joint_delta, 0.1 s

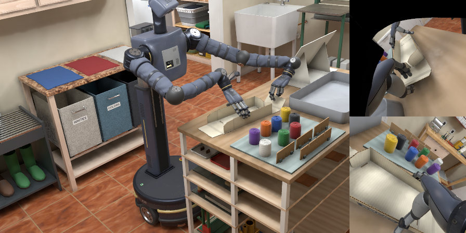R joints 68 5 -86 94 32 -95 98, 512 84 48, 0 8 -100, 98 -20 -2, 96, tips 15 -34 109, 21 127 109, 4 126 111, -12 125 110, -29 118 92. L joints 56 36 -27 42 88 -106 -100, 576 351 48, -2 -17 -98, 12 98 -18, 25, tips 15 -25 124, 24 -64 125, 6 -66 125, -10 -40 66, -21 -39 60. Torso joints 674. Base. Camera 1624 -1374 973, -66 60 -45, 70 71 -9

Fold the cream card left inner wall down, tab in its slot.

R499500498499498502501500t500503502i500499500m500500500r501496502l500500500 L491500504518504503512499t500503500i500505500m500505500r500500499l500501500 B500500500
